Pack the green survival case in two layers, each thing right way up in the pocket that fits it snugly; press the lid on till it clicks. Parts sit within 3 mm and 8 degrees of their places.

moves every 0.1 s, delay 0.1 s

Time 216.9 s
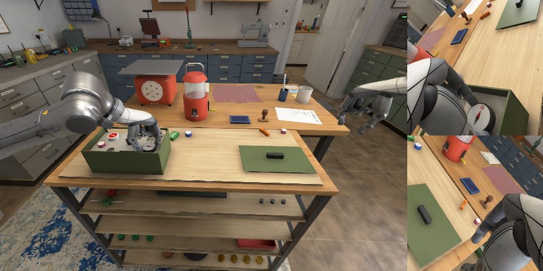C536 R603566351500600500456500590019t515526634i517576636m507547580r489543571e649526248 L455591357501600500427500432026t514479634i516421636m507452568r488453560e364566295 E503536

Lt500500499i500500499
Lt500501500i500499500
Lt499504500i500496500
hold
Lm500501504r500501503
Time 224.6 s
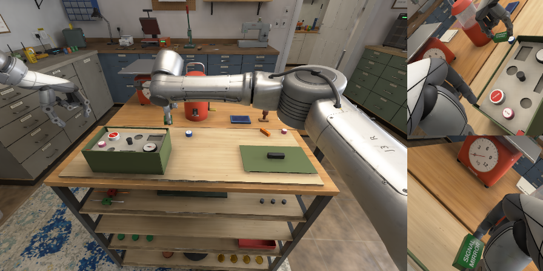C536 R465585393498600496477503597029t514520634i516581636m507548568r489547560e552538329 L405566358500600500448500414032t513482634i516416635m507453580r489457572e351539262 E503536

R496489489499481501500t500514498
R496490489498481501500t500514498e504495499
R496491489498481501500t500514498e503495499
R496492489498481501500t500514498e500498500
R496494488498481501500t500514498e499499500
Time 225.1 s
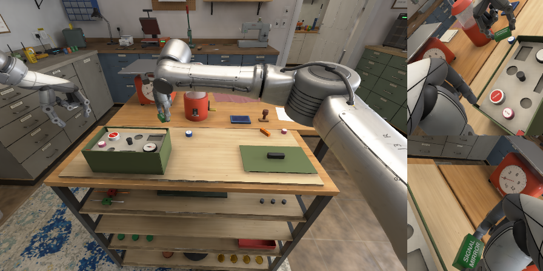C536 R462579387499600493442505581029t514520634i516581636m507548568r489547560e557536329 L405566358500600500448500414032t513482634i516416635m507453580r489457572e351539262 E503536

R496495488499481500500t500514498
R496495488499481500500t500514497
R495496487498481500500t500514497
R495497488498481500500t500514498
R496499488499481500500t500513498
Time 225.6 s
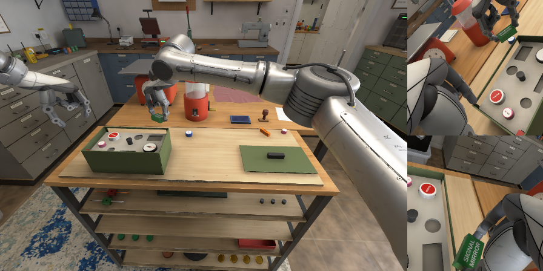C536 R459576381502599490418507556028t514520634i516581636m507548568r489547560e556537329 L405566358500600500448500414032t513482634i516416635m507453580r489457572e351539262 E503536

R496501488499481500500t500513498
R495502487498481500500t500514498
R495504487498481499500t500514498
R496507488499482499500t500514498
R496510489499482500500t500514498
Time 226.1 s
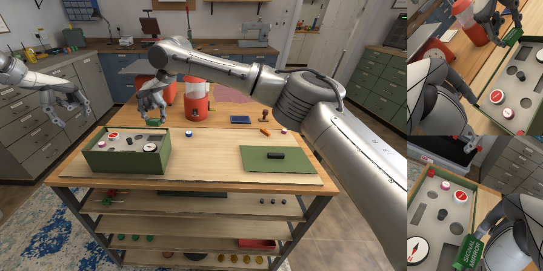C536 R456578375507599489404509525029t514520634i516581636m507548568r489547560e551541329 L405566358500600500448500414032t513482634i516416635m507453580r489457572e351539262 E503536

R498514491499483500500t500514498
R498517493499485499500t500514498
R500519496499491499500t500514497
R500517498t500514497e493505499
R502511499t500514497
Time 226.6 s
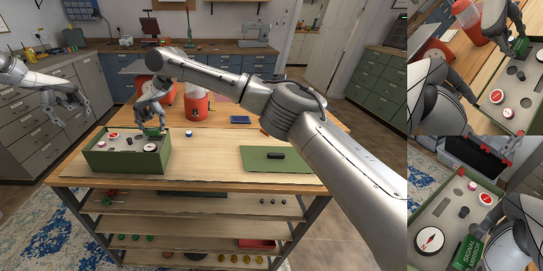C536 R455586373510599489401510504028t514520634i516581636m507548568r489547560e547547329 L405566358500600500448500414032t513482634i516416635m507453580r489457572e351539262 E503536

Rt500513498
Rt500513498
Rt500513498
Rt500514498
R501502499500500501500t500514498
R502503498499500502500t500514498
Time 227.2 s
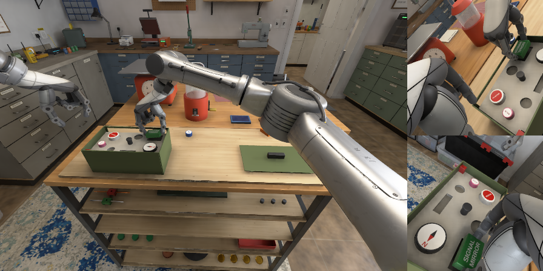C536 R456587373510599489401510504029t514520634i516581636m507548568r489547560e547547330 L405566358500600500448500414032t513482634i516416635m507453580r489457572e351539262 E503536

R502504498t500514498
R502504498t500514498
R501504498t500514498i502486497
R500503499t500514498
Rt500514498
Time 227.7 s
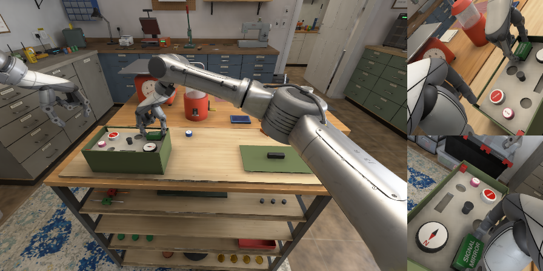C536 R455589373508599488400509504029t513519634i517580635m507548568r489547560e548548330 L405566358500600500448500414032t513482634i516416635m507453580r489457572e351539262 E503536

R501501500501500500500t500514498i501487498
R501501499503500500500t500514498
R501501497505499500500t500514498
R501501496506499500500t500514498
R501501497506499500500t500514498
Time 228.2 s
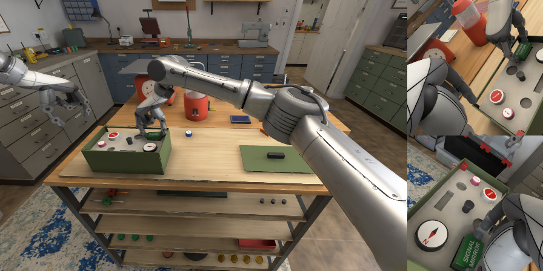C536 R455590373508599493400509504029t513519634i517581636m507548568r489547560e549548330 L405566358500600500448500414032t513482634i516416635m507453580r489457572e351539262 E503536

R501501497t500514498
R501501498502500500500t500514498
Rt500514498
Rt500514498
Rt500511498i501490498
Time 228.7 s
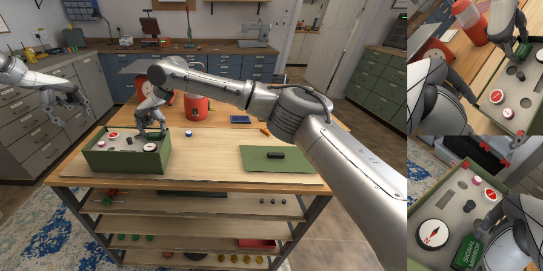C536 R455590373508600498400508504029t513519634i517580636m507548568r489547560e551548330 L405566358500600500448500414032t513482634i516416635m507453580r489457572e351539262 E503536

Rt500504500i500497500
Rt500499500i500501500
hold
Ri500501500
Rt500499500i500502500
Rt500498500i500504500
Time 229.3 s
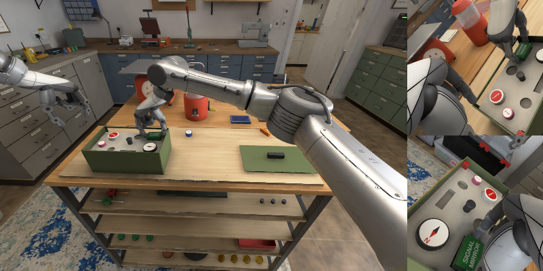C536 R455590373508600498400508504032t513517634i517581635m507548568r489547560e551548330 L405566359500600500448500414032t513482634i516416635m507453580r489457572e351539262 E503536

Rt499497500i500506500
Ri500506500
Ri500505500
hold
R500501499
R500499499t500502499i499500500m500499512r500496511
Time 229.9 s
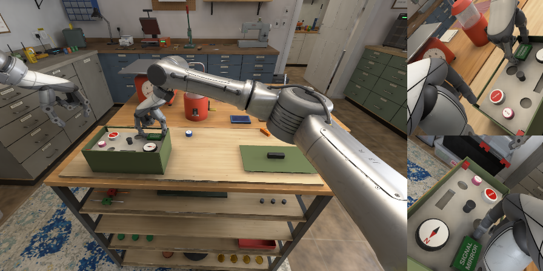C536 R455590373508600498400508504036t513515634i517586635m507548568r489547560e551548330 L405566359500600500448500414032t513482634i516416635m507453580r489457572e351539262 E503536

R500490499t501506500i499495500
R503480499t502509500i500491500r500498509
R517476502501501500500t501510500i500489500
R534479506501502500500t499500500i501498500e525487500
R547487510502502501500t500504499i501494499m500500499r500500499e537491500
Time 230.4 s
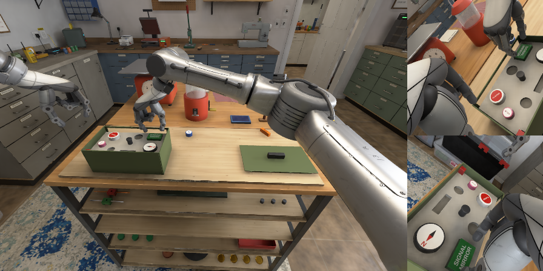C536 R460582374509600499400509505021t514524634i516577635m507547580r489543571e556544330 L405566358500600500448500414032t513482634i516416635m507453580r489457572e351539262 E503536

R554494512502503501500t500499500i500498500m500500501r500499500e542497499
R556499513502503501500t500503500i499496500r500500501e543502497
R557500513502503501500t500503501m500500501r500500501e542502495
R556502512502503501500t500502500i500498500e539503494
R556503512502503500500t501507499i501493499m500500498r500500498e538503491
